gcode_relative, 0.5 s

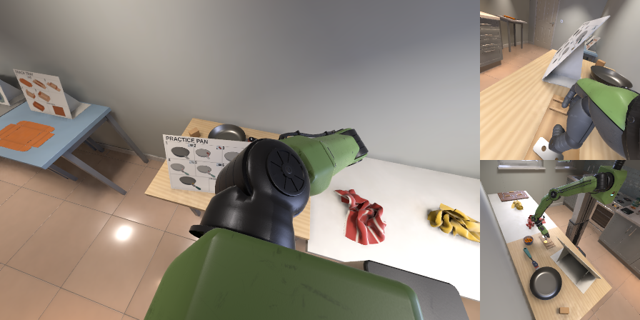R -65 -493 61, 9 32 -94, 100 -2 8, 23, tips 16 20 106, 17 73 107, 6 43 74, -10 41 66. Base. Head -74 56. Camera 69 -69 805, 15 -54 -83, -96 -27 0

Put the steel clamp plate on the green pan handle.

G91 G1 X-34.8 Y-0.3 Z-27.9 A-9.2 B2.5 C1.4 S20.2
M100 (thumb) 0.9 -0.9 0.4
M100 (index) 0.5 1.9 0.3
M100 (middle) 0.0 0.3 1.4
M100 (ring) -0.3 0.0 1.5
